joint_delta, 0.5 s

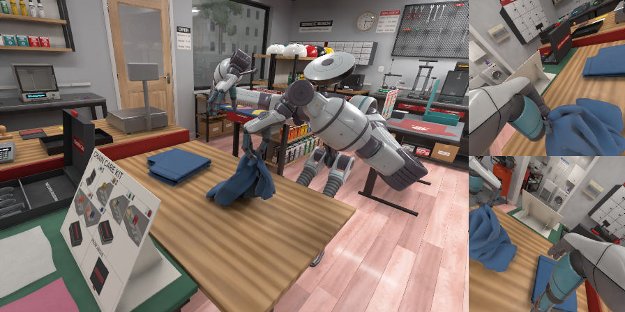R joints 132 62 -61 123 -101 98 -124, 647 -252 323, 0 0 -100, 100 0 0, 119, tips 21 -14 152, 30 130 154, 6 130 155. L joints 115 36 -52 98 70 -85 22, 819 78 250, 1 -5 -100, -84 54 -4, 0, tips 21 -40 153, 29 -61 154, 6 -58 153. Torso joints 284. Base. Camera 1432 557 572, -67 -63 -39, -69 72 5

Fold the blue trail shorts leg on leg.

R501500500500500500500500 L553488537509509458604500t503471490i500520491m501506496 B500500500
